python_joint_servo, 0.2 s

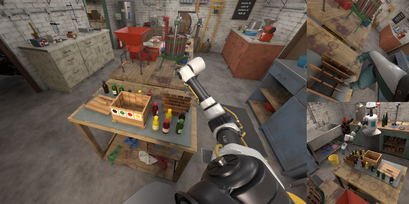R joints 28 54 88 27 -88 42, 479 -611 224, 0 0 -100, 65 -76 0, 77, tips 15 0 124, 24 90 126, 6 94 125, -10 40 66, -21 39 60. Torso joints 356. Base. Head -35 40. Camera 75 -54 664, 61 -43 -67, -57 -82 1
arm.servo_j([0.494, 0.941, 1.532, 0.467, -1.544, 0.729])
arm.gripper.move(0.077)
arm.move_thumb(0.015, 0.000, 0.124)
arm.move_index(0.024, 0.090, 0.126)
arm.move_middle(0.006, 0.094, 0.125)
arm.move_ring(-0.010, 0.040, 0.066)
arm.move_little(-0.021, 0.039, 0.060)
torso.move(0.356)
base.move(0.000, 0.000, 0.000)
head.move(-0.603, 0.706)

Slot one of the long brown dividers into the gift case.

arm.servo_j([0.574, 0.801, 1.380, 0.323, -1.470, 0.652])
arm.gripper.move(0.056)
arm.move_thumb(0.015, 0.012, 0.124)
arm.move_index(0.024, 0.079, 0.126)
arm.move_middle(0.006, 0.082, 0.125)
arm.move_ring(-0.009, 0.040, 0.066)
arm.move_little(-0.022, 0.039, 0.060)
